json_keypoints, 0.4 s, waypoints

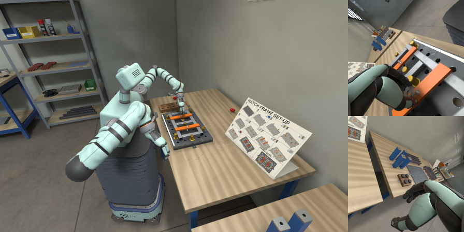R 364 -379 239, 0 -1 -100, 76 -65 0, 45, tips 13 10 104, 18 68 105, 3 68 105. L 408 233 68, 0 0 -100, -36 93 0, 20, tips 12 -22 104, 18 -53 105, 3 -55 105. Base. Camera 494 -887 762, -11 83 -54, 99 9 -5
{"right": {"points": [363.5, -378.2, 359.5, 338.9, -357.8, 239.3, 388.5, -400.0, 239.6], "thumb": [12.5, 10.4, 104.3], "index": [17.6, 68.2, 105.2], "middle": [3.4, 68.0, 105.2]}, "left": {"points": [407.8, 232.6, 187.9, 400.4, 251.2, 68.0, 414.8, 214.2, 67.9], "thumb": [12.3, -21.6, 104.4], "index": [18.3, -53.1, 105.2], "middle": [3.0, -54.7, 105.3]}, "base": [0.0, 0.0, 0.000]}

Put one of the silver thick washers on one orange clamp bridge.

{"right": {"points": [362.5, -377.9, 359.9, 338.0, -357.5, 239.7, 387.7, -399.7, 240.1], "thumb": [12.6, 10.2, 104.3], "middle": [3.4, 68.7, 105.1]}, "left": {"points": [406.4, 228.7, 182.6, 401.8, 240.0, 62.5, 411.0, 216.1, 62.6], "thumb": [13.0, -32.2, 102.1], "index": [17.7, -46.7, 103.3], "middle": [3.5, -51.3, 103.9]}}
